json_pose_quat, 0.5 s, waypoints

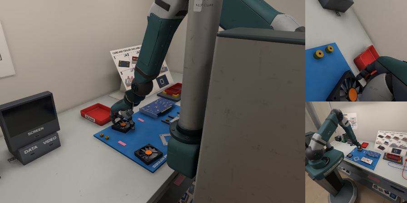R 111 561 25, 20 3 -98, -17 99 0, 57, tips 15 -2 124, 15 96 125, 6 44 75. Base. Camera -392 23 478, 72 55 -43, 61 -79 2
{"arm": {"position": [0.111, 0.561, 0.025], "rotation": [0.102, -0.084, 0.991, 0.007], "gripper": 0.057, "thumb": [0.015, -0.002, 0.124], "index": [0.015, 0.096, 0.125], "middle": [0.006, 0.044, 0.075]}, "base": [0.000, 0.000, 0.000]}

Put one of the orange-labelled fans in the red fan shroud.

{"arm": {"position": [0.110, 0.560, 0.025], "rotation": [0.100, -0.085, 0.991, 0.008], "gripper": 0.049, "thumb": [0.015, 0.003, 0.124], "index": [0.015, 0.090, 0.125]}}
